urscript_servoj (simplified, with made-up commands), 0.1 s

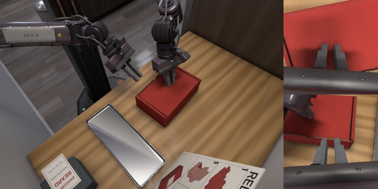R joints 10 29 -77 101 37 -45 31, 410 -9 927, 70 20 -69, 28 -96 0, 13. L joints 14 16 -35 81 -34 -64 57, 499 84 889, 29 -6 -96, -20 -98 0, 13. Torso joints 932. Base. Camera 743 -278 1448, -42 36 -84, 69 72 -4
right: servoj([0.1720, 0.5092, -1.3372, 1.7583, 0.6509, -0.7933, 0.5472])
right: rq_move(225)
left: servoj([0.2521, 0.2797, -0.6106, 1.4202, -0.6017, -1.1173, 1.0029])
left: rq_move(225)
set_torso([0.932])
set_base([0.000, 0.000, 0.0000])

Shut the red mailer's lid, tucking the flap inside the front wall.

right: servoj([0.1642, 0.5095, -1.3267, 1.7697, 0.6913, -0.8245, 0.5423])
left: servoj([0.2442, 0.2736, -0.5864, 1.4405, -0.6271, -1.1401, 1.0076])
set_base([0.000, 0.000, -0.0001])
